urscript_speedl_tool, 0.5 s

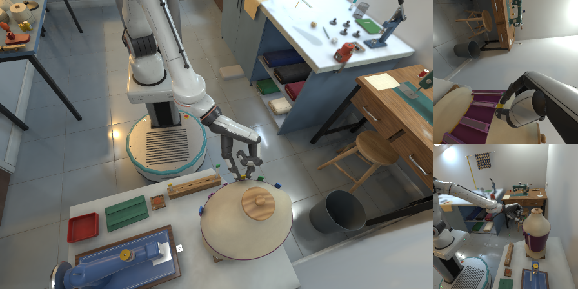R 118 571 256, 14 66 -74, 98 -1 18, 1, tips 29 52 177, 30 87 178, 9 62 106, -14 57 94, -30 54 89. Camera 881, 6 84 53, 100 -7 0

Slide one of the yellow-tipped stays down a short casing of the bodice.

speedl(in_tool([0.000, 0.000, 0.000, 0.00, 0.00, 0.00]), a=5)
rq_move(239)
set_thumb([0.010, -0.017, -0.001])
set_index([-0.001, 0.017, 0.002])
set_middle([0.000, 0.000, 0.000])
set_ring([0.000, 0.000, 0.000])
set_little([0.000, 0.000, 0.000])
